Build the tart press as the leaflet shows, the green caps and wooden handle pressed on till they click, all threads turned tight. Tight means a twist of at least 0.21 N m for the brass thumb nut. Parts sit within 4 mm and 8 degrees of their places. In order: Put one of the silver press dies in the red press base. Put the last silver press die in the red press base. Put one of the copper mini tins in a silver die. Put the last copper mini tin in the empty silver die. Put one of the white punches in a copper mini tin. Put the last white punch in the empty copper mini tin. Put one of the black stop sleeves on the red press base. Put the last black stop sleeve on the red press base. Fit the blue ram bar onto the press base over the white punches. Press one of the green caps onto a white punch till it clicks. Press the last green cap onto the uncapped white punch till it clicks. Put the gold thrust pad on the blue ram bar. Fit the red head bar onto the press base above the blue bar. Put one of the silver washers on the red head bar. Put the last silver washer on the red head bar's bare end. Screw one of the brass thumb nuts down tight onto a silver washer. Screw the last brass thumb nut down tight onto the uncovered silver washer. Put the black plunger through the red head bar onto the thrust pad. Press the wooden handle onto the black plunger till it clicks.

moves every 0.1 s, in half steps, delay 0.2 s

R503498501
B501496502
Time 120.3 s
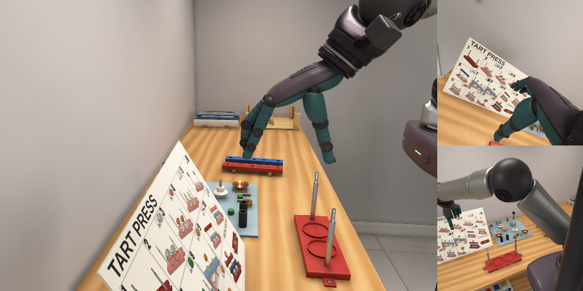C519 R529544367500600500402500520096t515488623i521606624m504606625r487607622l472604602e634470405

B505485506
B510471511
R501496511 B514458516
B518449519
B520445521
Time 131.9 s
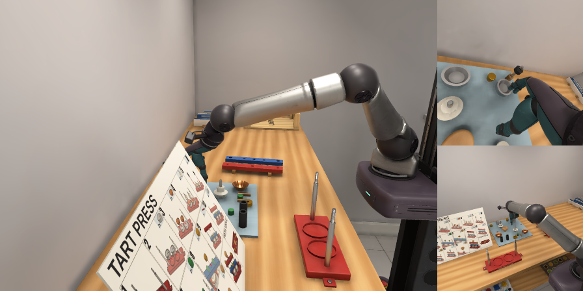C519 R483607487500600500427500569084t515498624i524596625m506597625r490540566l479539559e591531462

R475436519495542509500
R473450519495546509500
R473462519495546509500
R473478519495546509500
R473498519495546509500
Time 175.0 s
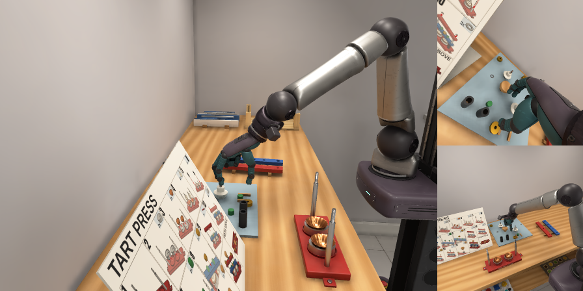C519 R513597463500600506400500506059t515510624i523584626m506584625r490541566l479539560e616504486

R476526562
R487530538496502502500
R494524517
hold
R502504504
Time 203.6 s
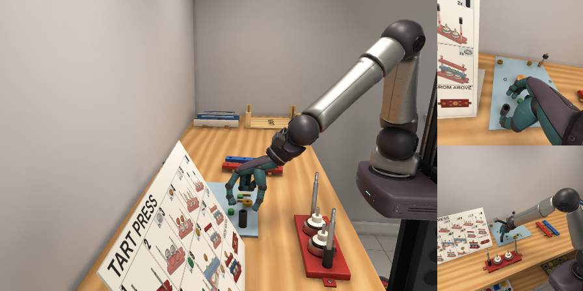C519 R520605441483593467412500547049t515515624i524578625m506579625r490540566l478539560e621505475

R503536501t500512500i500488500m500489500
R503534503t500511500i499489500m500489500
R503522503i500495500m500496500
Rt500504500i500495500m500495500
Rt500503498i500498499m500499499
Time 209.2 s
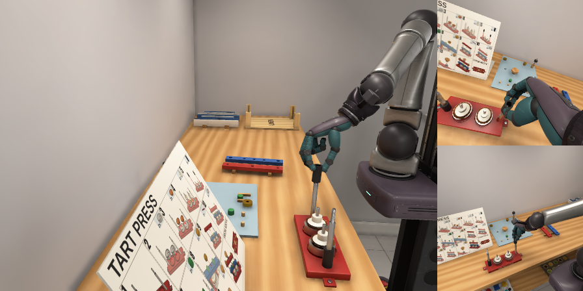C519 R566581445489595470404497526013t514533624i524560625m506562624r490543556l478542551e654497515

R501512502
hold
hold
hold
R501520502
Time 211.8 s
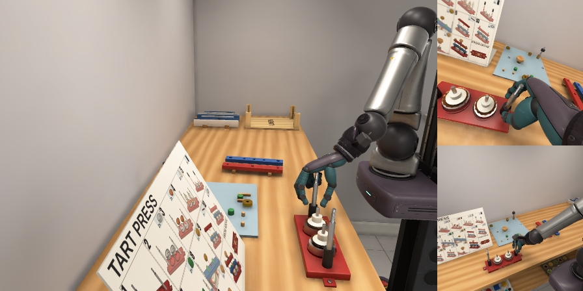C519 R566602445488595470404496527048t515516624i525578625m506579625r490542559l478541553e645496503

R503374503r500500504l500500502
R500370515501506497500r500500502l500500502
R495380535503512497500r500500502e536510557
R484422562502524495500r500500502
R478468589503536492500l501500502
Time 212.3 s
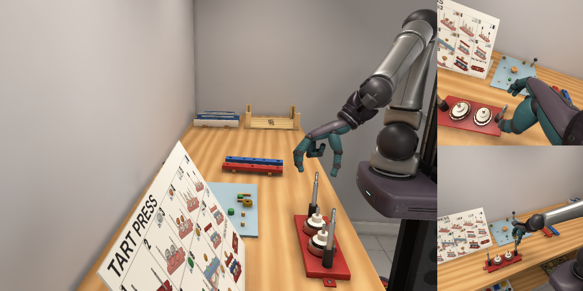C519 R565578447488595471404497529064t515507624i524586625m507586625r490541564l478540557e655497516

R472508606504544490500r500499501
R471526613504546490500
R470536618506548489500
R470538618506548489500
R470538618507548491500
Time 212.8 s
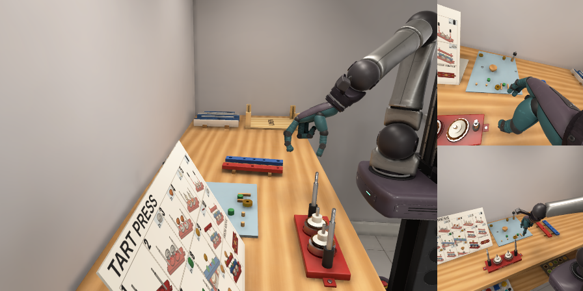C519 R561576465487596476415501552064t515507624i524586625m507586625r490540566l479540559e657498518

R470536616505546491500
R470538616505548491500
R468536617504548490500
R468538617506548489500
R470538616506548489500
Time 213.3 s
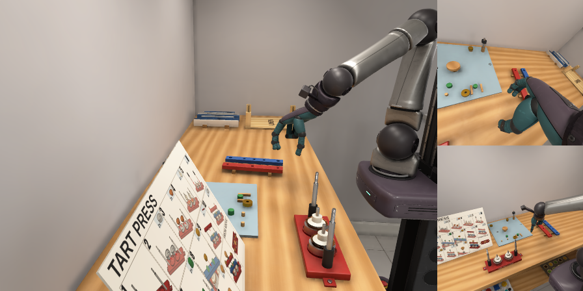C519 R553585491488598485440505580064t515507624i524586625m507586625r490540566l479540559e653496510

R470538616507546491500
R470536618507546491500
R470536618505546491500
R470536618505548491500e406514450
R470538618505548491500
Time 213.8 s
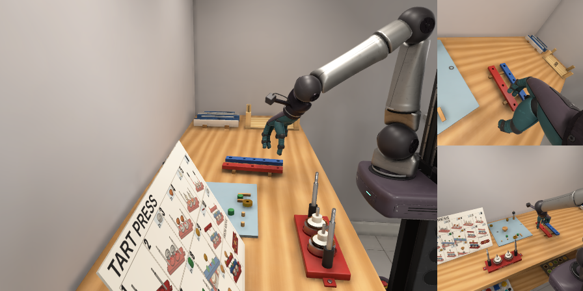C519 R548592513491599492466505594064t515507624i524586625m507586625r490540566l479540559e642496502

R470536616507548491500
R469536614507546491500
R471538609505544491500
R476542594503538492500
R482548577504530494500
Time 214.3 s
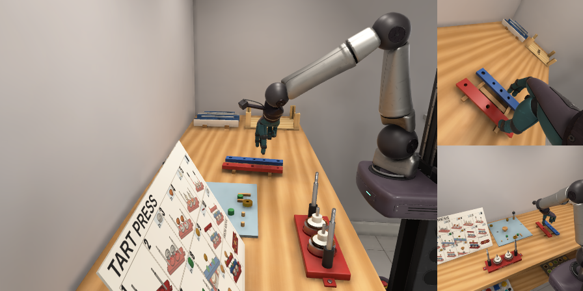C519 R540601539497600498503502600064t515507624i524586625m507586625r490540566l479540559e617502492

R490548554503520497500
R494544533501512497500
R498528516
hold
hold
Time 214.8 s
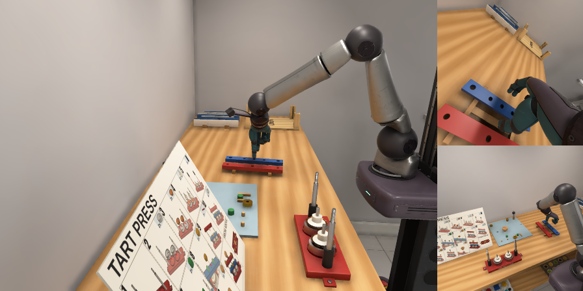C519 R538609550500600500517500598064t515507624i524586625m507586625r490540566l479540559e604508492

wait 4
R502498499
hold
hold
R503514501500502500500t500512500i500488500m500488500
R501528502
R501538502t500511500i500488500m500488500
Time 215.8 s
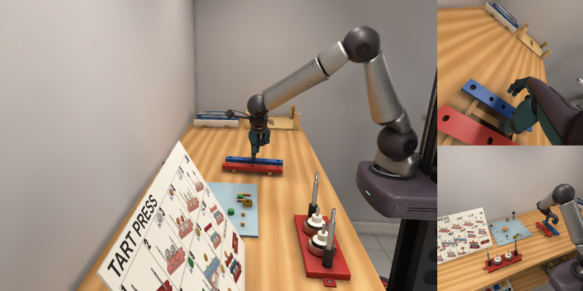C519 R538611550500600500518500598059t515510624i524583625m507583625r490540566l479540559e602509491

R501534502t500510500i500488500m500488500
R503522503t500509500i500490500m500490500
Rt500508500i500495500m500495500
Rt501504499i499497499
Rt502518495i499491498m499492497r500500498l500500499
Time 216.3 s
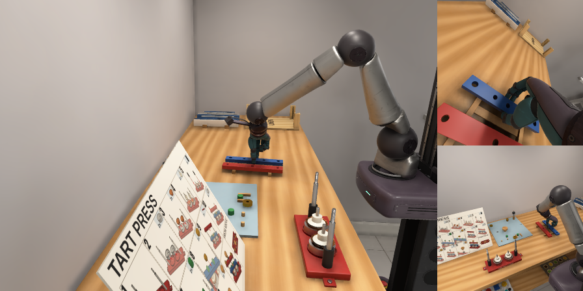C519 R538616550500600500519500598029t515523625i524567626m507567626r490540566l479540559e598511491

Rt503530489i498485495m499486494r500500497l500500497
Rt504534487i498483494m499484493r500500497
R502492495500498500500t504534487i497481494m499482493r500500497l501501498
R505474485500494500500r500500497l501501498
R509456464501486502500r500500497l501501498
R514440438501476502500t503532488i498482494m499484493r500500497l500500498
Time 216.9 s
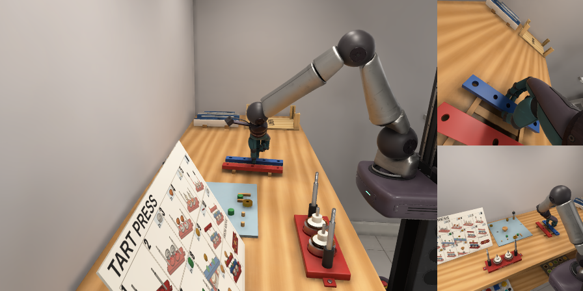C519 R538616549501600500518500598026t515525624i523566625m506566625r490540562l479540556e599511491

R519436414500468500500t502528490i499485495m500486494r500501497l500500498
R524436395500460500500t502525492i499486496m500488495l500500498
R526438384500456500500t501522493i499488496m500489495r500501498l500501498
R527442377500454500500t501520494i498489497m499490496
R527444375500454500500t501519494i498490497r500501499l500501499
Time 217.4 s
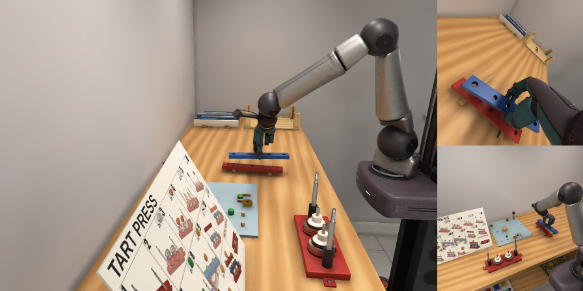C519 R541605534500600500499500600027t515525624i524566626m507566625r490541558l479541553e613504489

R527446375500452500500t502521494
R527448375500452500500t503527491i499486496m500487495r499501499
R529448374499452498500t504533488i498483494m500484493r499501499
R529448374497452499500t504535487i498482494m499483493
R529448376497452499500t504534487r500501499
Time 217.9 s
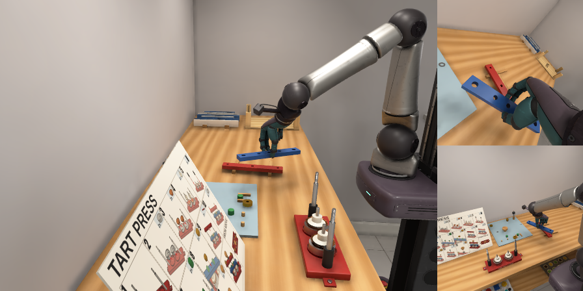C519 R546593506500600501462499593026t514525624i524566625m507566625r490542556l478542551e635497495

R529448376498452501500i498483494m499484493
R529446374500454500500t504532489i498484495m500485494
R527446375500454500500t503529490i498485495m500486494
R527446375500452500500t503527491i497487496m499487495
R527446375498452501500t503523493i498489497m499489496
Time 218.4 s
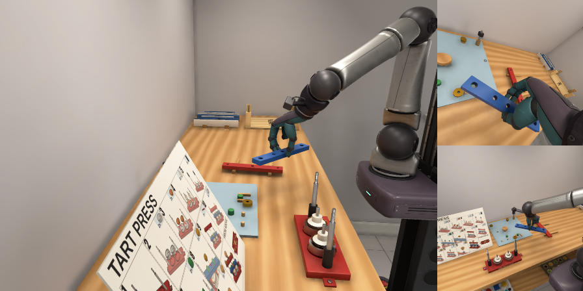C519 R552583480500600501434499575026t514525624i525565625m507566625r490543556l478542551e643496501

R529448374498452501500t502521494i498490497m499490496
R529448374497452499500t502520494
R529448376499452498500t502519495
R527452377500452500500t502523494i498489497m499489496
R527458375500452500500t503528491i498486496m499487495
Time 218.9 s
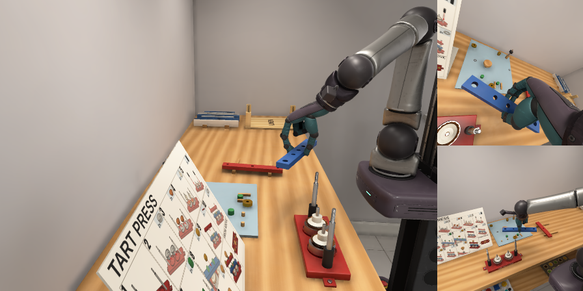C519 R556573456500600500414500551027t515524624i524566626m507566625r490543556l478542551e644496502

R527474377498454501500t503531489i498485495m499486494
R527494381498456501500t503530490
R524518400498462501500t503529490
R517542424500470500500
R511554452500480500500t503527491i498486496m500487495
